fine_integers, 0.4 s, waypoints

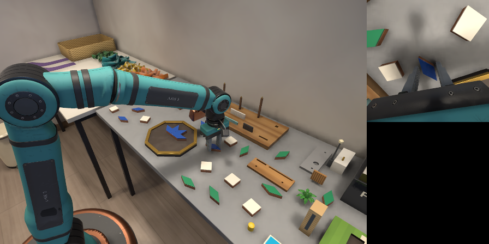R 711 78 21, 0 0 -100, -98 -19 0, 39. Base. Camera 387 -508 637, 25 77 -59, 94 -35 -5
71055,7814,2086,-24220,19967,45,3909,0,0,0

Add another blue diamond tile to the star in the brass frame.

71051,7835,2088,-24218,19965,51,2509,6,-12,-1
